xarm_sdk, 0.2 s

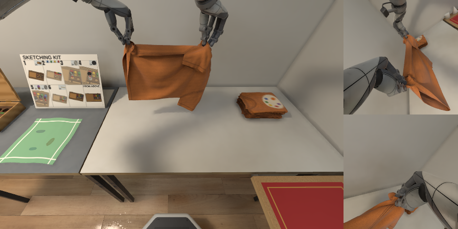R 695 -132 386, 16 0 -99, 64 -76 10, 0, tips 17 41 135, 26 57 136, 6 57 136, -11 52 131. L 695 179 389, 17 0 -99, -42 91 -7, 0, tips 17 -42 135, 25 -56 136, 6 -49 134, -11 -51 131. Base. Head 0 46. Camera 136 1 559, 69 0 -72, 0 -100 0
right.set_servo_cartesian([694.8, -132.1, 386.5, 174.0, -7.3, 40.6])
right.set_gripper_position(0)
right.move_thumb(16.9, 41.4, 135.5)
right.move_index(26.2, 56.7, 136.3)
right.move_middle(6.3, 57.1, 135.6)
right.move_ring(-11.1, 51.6, 131.0)
left.set_servo_cartesian([694.6, 178.9, 389.0, -175.7, 8.8, -154.7])
left.set_gripper_position(0)
left.move_thumb(17.1, -42.4, 135.0)
left.move_index(25.1, -56.1, 136.3)
left.move_middle(5.9, -48.9, 133.7)
left.move_ring(-11.2, -51.1, 131.1)
base.move(0.0, 0.0, 0.0)
head.move(0.1, 46.1)

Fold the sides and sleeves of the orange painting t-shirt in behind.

right.set_servo_cartesian([726.0, -132.0, 391.9, 172.6, -8.9, 40.8])
right.move_thumb(19.6, 61.6, 127.9)
right.move_index(23.1, 44.7, 131.4)
right.move_middle(5.8, 52.6, 132.7)
right.move_ring(-11.0, 52.3, 131.8)
left.set_servo_cartesian([726.2, 179.0, 394.4, -174.9, 10.9, -155.1])
left.move_thumb(18.9, -61.3, 128.2)
left.move_index(22.1, -43.7, 131.7)
left.move_middle(5.8, -47.0, 132.6)
left.move_ring(-11.3, -51.4, 130.9)
base.move(0.0, 0.1, 0.0)
